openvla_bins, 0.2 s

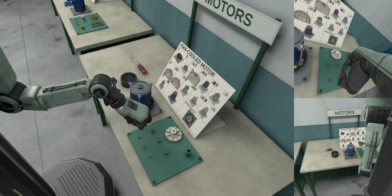R -37 116 886, 1 69 72, 99 11 -11, 0, tips 22 44 129, 25 67 131, 8 54 76, -13 52 67. Base. Camera 835, 0 -69 -72

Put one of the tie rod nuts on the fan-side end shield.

128 120 119 128 128 128 1 128 128 128 128 128 128 128 128 128 128 128 128 128 128 128
